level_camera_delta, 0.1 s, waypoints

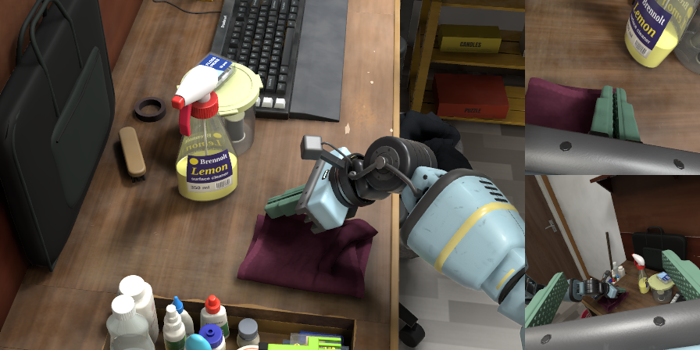R 368 346 1056, -78 7 -62, -62 2 78, 110. L 22 801 721, -72 64 25, 34 1 94, 3. Camera 852, 0 71 70, 100 0 0

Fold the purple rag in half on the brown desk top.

R500499500500500500500 L485482483500503500503
